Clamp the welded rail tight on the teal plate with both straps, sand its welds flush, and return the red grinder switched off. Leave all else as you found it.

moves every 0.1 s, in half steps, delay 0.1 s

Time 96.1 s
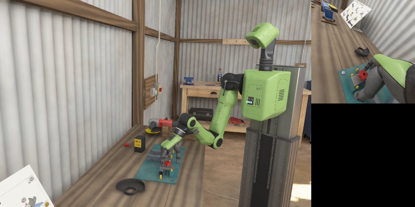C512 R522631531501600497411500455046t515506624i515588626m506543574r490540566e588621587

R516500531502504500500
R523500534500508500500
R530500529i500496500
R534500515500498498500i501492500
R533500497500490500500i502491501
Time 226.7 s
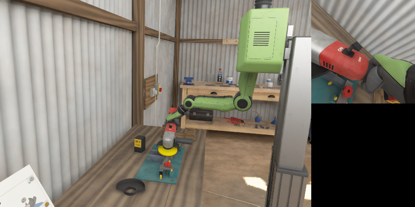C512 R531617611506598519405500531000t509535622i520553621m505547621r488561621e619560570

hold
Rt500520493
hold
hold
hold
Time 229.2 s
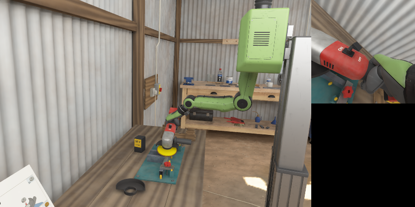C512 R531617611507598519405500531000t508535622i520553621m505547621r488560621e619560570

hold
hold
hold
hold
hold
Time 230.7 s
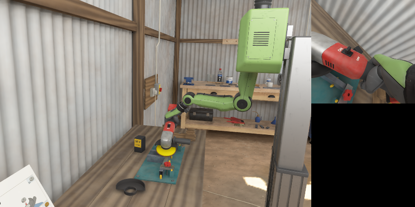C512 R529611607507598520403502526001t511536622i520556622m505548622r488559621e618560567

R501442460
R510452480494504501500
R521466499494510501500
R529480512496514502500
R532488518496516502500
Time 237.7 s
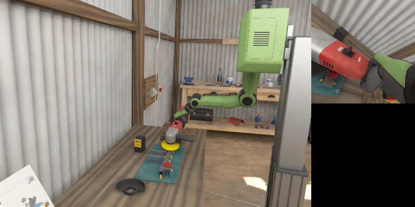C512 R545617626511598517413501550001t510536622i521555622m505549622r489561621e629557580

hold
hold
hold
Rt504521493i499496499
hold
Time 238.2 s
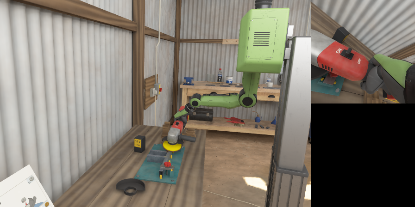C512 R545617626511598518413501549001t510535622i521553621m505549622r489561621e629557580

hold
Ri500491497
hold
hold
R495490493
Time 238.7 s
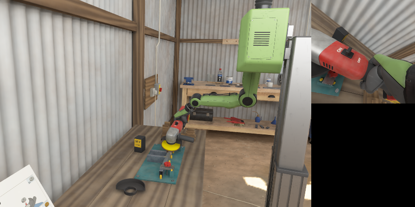C512 R545617627511598517413501550002t510535622i521555622m505549622r489561621e629557580

R491488493i499494497
R488488493499500502500
R488488493499498502500
R487490490499496502500
R486488492
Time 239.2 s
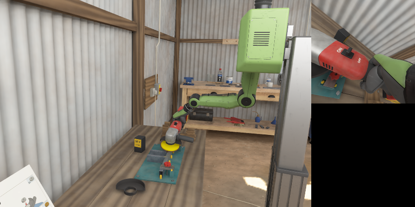C512 R543617625510598517412501548001t510536622i520554621m505549622r489561621e627557579

R487486494
R490488497499500502500
R494488501
R503490502499502502500
R506490502
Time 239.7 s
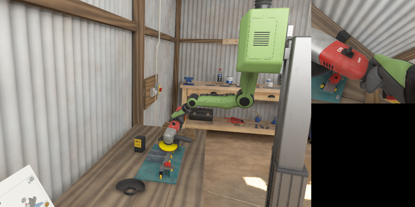C512 R540617625510598518412501547001t511536622i520554621m505549622r489561621e625558579

R504488501
hold
R497488498
R497488495
R495488493
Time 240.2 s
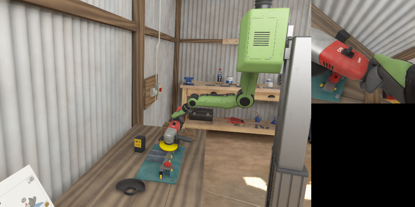C512 R540617625510598518412501547001t511536622i520554621m505549622r489561621e625558579

R497488495499500502500
R498488496
hold
R500488500
R503488502
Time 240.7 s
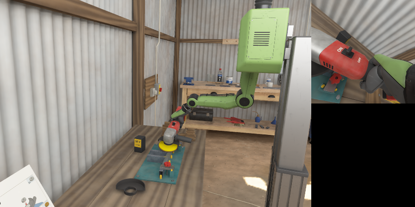C512 R540617625510598518411501546001t511536622i520554621m505549622r489561621e625558578

R505488504499504502500t501520493i500494499
R506488502
hold
hold
R498490496
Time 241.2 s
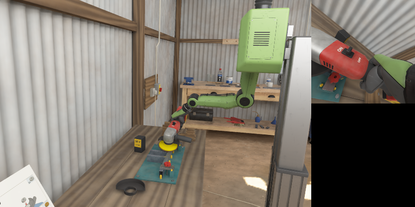C512 R541617626510598517412501547002t511535622i521555622m505549622r489561621e625558579

R495490493499500502500
R495488493499500502500
R496488492
R498488493499500502500
R500488497
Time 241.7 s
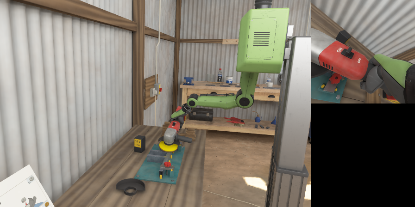C512 R540617624510598517411501546002t510535622i521555622m505549622r489561621e625558578

R500488500
R503488502
R505488504498504503500
hold
R503488500
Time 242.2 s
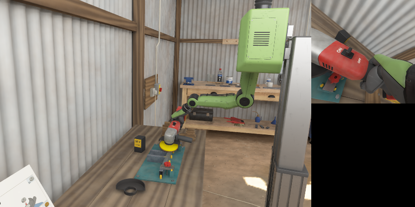C512 R540617625510598517412500547002t510535622i521555622m505549622r489561621e625558579

R503488500
Rt504521492r499497499
hold
hold
hold
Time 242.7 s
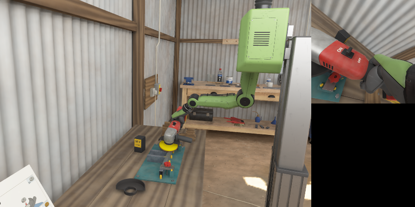C512 R541617625510598518412500547002t512536622i521556622m505549622r488560620e626558579

Rt500519493i499491496r500499500
R501490496499500502500
hold
Ri500494498
hold
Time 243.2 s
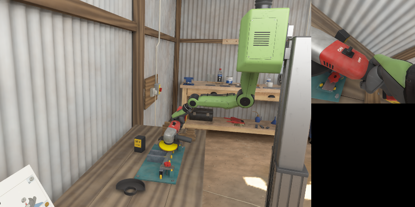C512 R541617626510598518412500547001t511536622i520554621m505549622r488561621e626558579

hold
hold
hold
hold
hold
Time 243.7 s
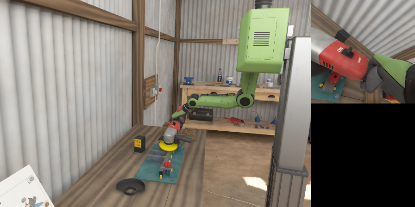C512 R541617626510598518412500547001t511536622i521554621m505549622r488561621e626558579

hold
hold
hold
hold
hold
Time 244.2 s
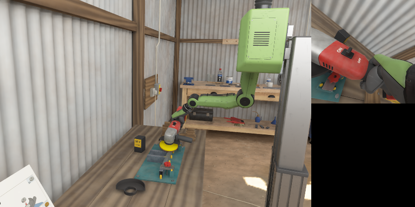C512 R541617626510598518412500547001t510536622i521554621m505549622r488561621e626558579

hold
hold
hold
hold
R500488497
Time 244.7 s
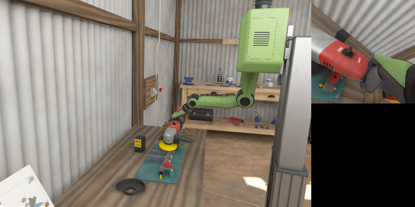C512 R541617626510598518412500547002t511536622i521555621m505549622r488561621e626558579

hold
R500488497499502502500
Rt500519493m500497498r501497499
hold
hold
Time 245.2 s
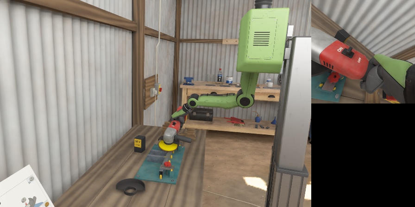C512 R541617626510598517412500548001t511536622i521555621m504549622r488560620e626557579

hold
hold
hold
hold
Rt502519493r500498500
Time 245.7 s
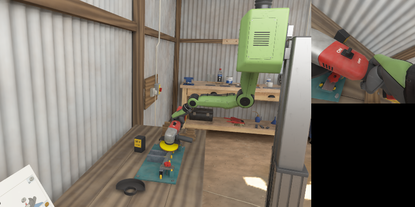C512 R541617626510598518412500548001t510536622i521554621m504549621r488561620e626557579

hold
hold
hold
hold
hold
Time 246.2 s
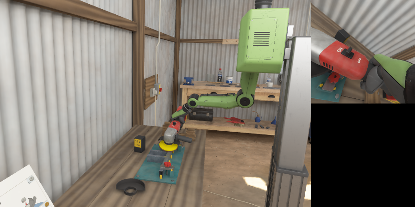C512 R541617626510598517412500548001t510536622i521554621m504549621r488561621e626557579

hold
hold
hold
hold
hold
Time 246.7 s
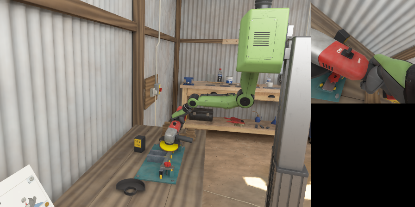C512 R541617626510598518412500547001t509535622i521554621m504549621r488561621e626557579

hold
Rt503519494m500498500r500497499
hold
hold
hold
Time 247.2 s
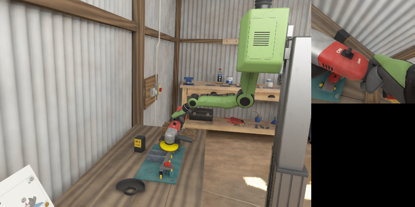C512 R541617626510598518412500547002t509535622i521554621m504549622r488561620e626558579

Rt504521493r500498500
R497488498
R494488495500500500500
R489488494
R489488494500500500500
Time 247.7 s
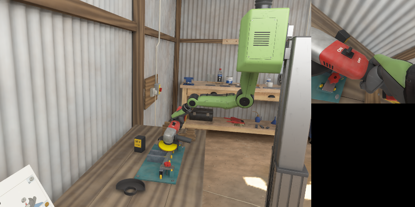C512 R540617626510598518412500547002t512536622i521555621m504549622r488560621e625558579

R491490493500498500500t500519493i500492498m500496498r500498499
R491488493
R493488499
R494488501
R498488503
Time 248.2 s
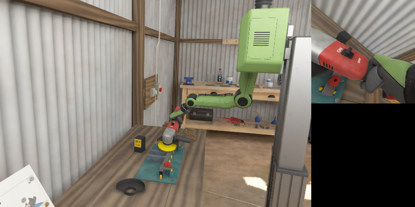C512 R538617625510598518411501546002t510535622i521555622m504549622r488560620e622558579

R502488504500504503500
R506488505
R506490502
hold
Rt503520493i499493497r500499500
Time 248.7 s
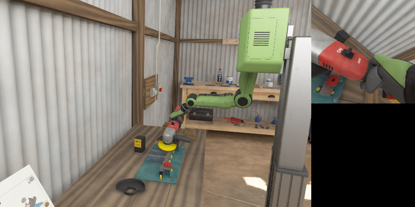C512 R538617626510598518411500547002t510535622i521555622m504549622r488561620e623558579

R498488496
R496488492
R496488492500500500500
R497486495
hold
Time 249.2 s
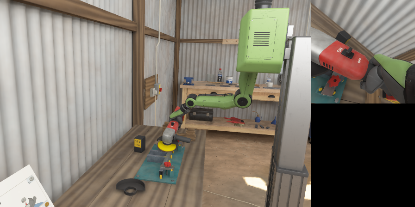C512 R538617625510598518411501546002t510535622i520554621m504549622r488561621e622558579

R498488499500502503500
R502488501
R505490504
R506488502499504502500
R504490501499504502500
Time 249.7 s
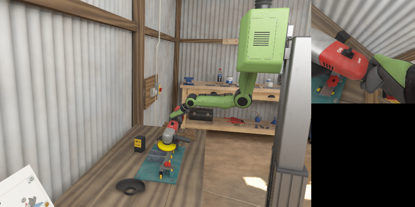C512 R538617626510598518411500546002t510535622i520555621m504549622r488561620e622558579

R503488500
R500488497
R498488493
R496488492499500502500
R496488492
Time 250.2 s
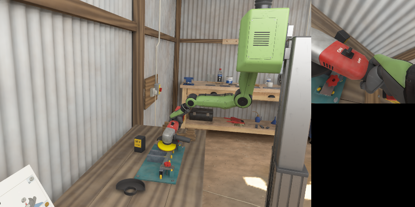C512 R538617626510598518412501547002t510535622i520555621m504549622r488561620e623558579

R495488493
R497488495500500503500
hold
R503490500500502500500
R504490501
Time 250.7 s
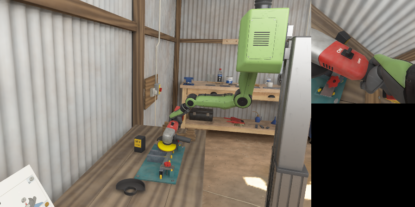C512 R538617625510598518411501546002t510535622i520555621m504549622r488561621e622558579

R505488504
R506488502500504503500
hold
R500488497
R497488495500500500500
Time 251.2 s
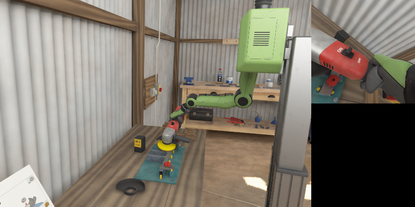C512 R538617626510598518412500547002t511535622i520555621m504549622r488561620e623558579

R496490492
R495490491
R496488492500500503500
hold
R500488497
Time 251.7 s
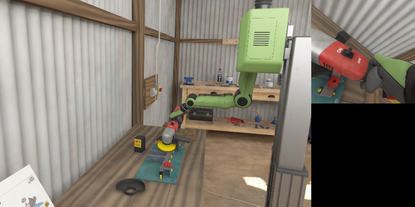C512 R537617625509598518411500546002t510535622i520555621m504549622r488561620e622558579

R503490500500502500500
R503490502
R503488502499504502500
R504488501
hold
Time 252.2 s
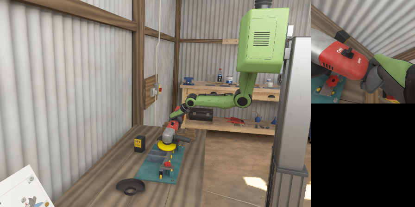C512 R538617626510598517412501547002t510535622i520555621m504549622r488561620e622558579

hold
hold
hold
hold
hold
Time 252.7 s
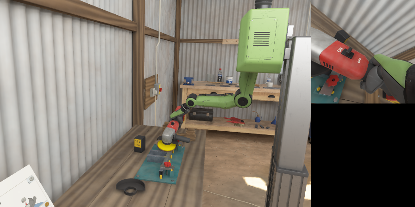C512 R538617626510598518412500547002t511535622i520555621m504549622r488561620e623558579

R501488498
hold
hold
hold
hold
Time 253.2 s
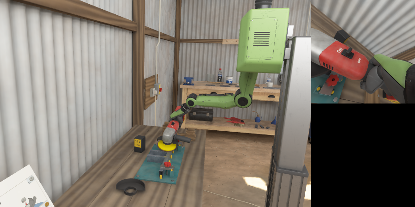C512 R539617626510598518412501547002t510535622i520555621m504549622r488561621e623558579

hold
hold
hold
hold
hold
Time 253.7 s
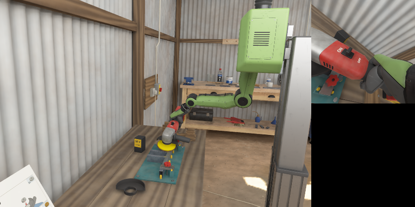C512 R538617627510598518412500547002t511535622i520555621m504549622r488561620e623558580

hold
hold
hold
hold
hold
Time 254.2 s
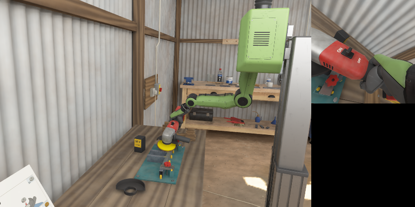C512 R538617627510598518412500547002t511535622i520555621m504549622r488561620e623558580

hold
hold
hold
hold
hold
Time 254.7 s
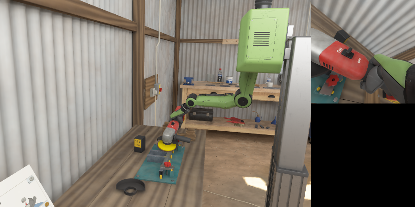C512 R538617626510598518412500547002t510535622i520555621m504549622r488561620e623558579

Rt501519493i500492497m501496498
hold
hold
hold
hold
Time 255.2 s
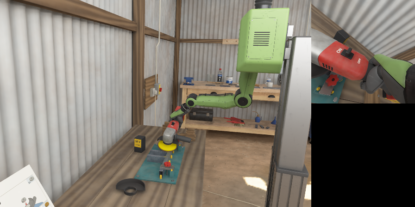C512 R539617627510598518412500547001t510535622i521554621m505549622r488561621e623558580

hold
hold
hold
hold
hold
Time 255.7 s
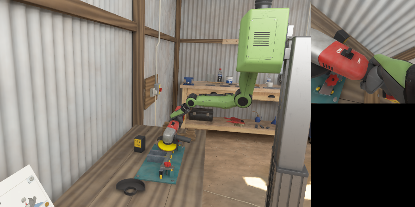C512 R539617627510598518412500547001t510535622i521554621m505549622r488562621e623557580

hold
hold
Rt504520493i499494498m500497499r499498500
hold
hold
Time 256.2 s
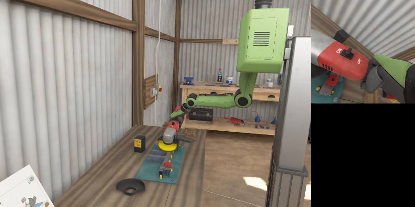C512 R539617627510598518412500547002t510535622i521554621m505549622r488562621e623558580

hold
hold
hold
hold
Rt501519493i500492497r501497499
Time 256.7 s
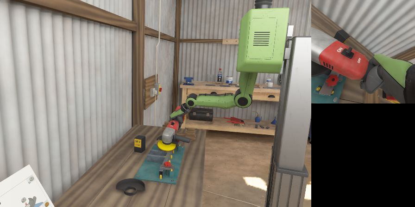C512 R539617627510598518412500547002t511536622i520555621m505549622r487561621e623558580

hold
hold
hold
hold
Rr500499500
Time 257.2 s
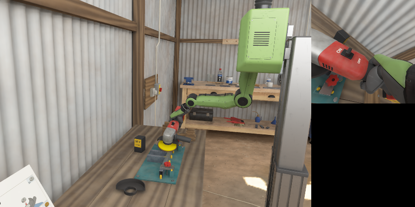C512 R539617626510598518412501547002t510535622i521554621m505549622r488561620e623558579

R495484493
R490474487500500500500
R488466480500498500500
R490464474500496500500
R494468469499496502500
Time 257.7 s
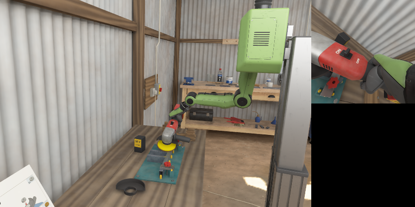C512 R537614625510598518411501545002t510535622i520555621m505549622r488561621e622558579

R496470466497496500500
R496464463497496500500
R494458459497494500500t507523492i500495499m500499500r500498500
R494452465496498502500
R496448476495508503500
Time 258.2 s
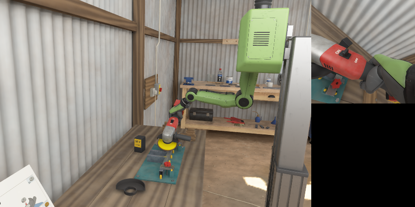C512 R537607619511598519409503541002t513536622i520558622m505549622r488560621e623558577

R495450496492516507500
R493458515491522508500
R493468525490528510500
R492470529491528511500i500490497r500498500
R493472528491528511500
